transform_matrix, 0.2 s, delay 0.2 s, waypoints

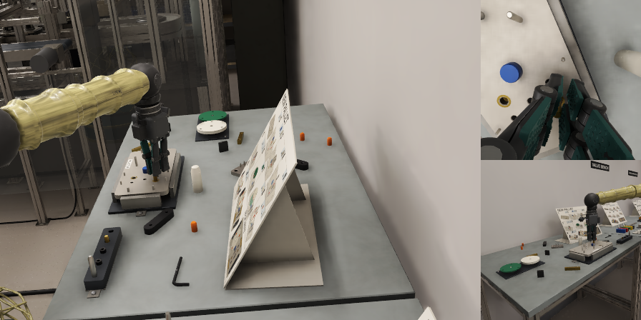R 637 -406 79, 1 0 -100, 35 -94 0, 9. Base. Camera 227 -1653 672, 42 80 -42, 86 -50 -8
matrix: 0.938 0.346 0.006 0.637 0.346 -0.938 0.002 -0.406 0.006 0.001 -1.000 0.079; gripper: 0.009
base: 0.000 0.000 0.000

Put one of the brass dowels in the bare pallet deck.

matrix: 0.941 0.338 0.007 0.637 0.338 -0.941 -0.001 -0.406 0.006 0.003 -1.000 0.072; gripper: 0.000
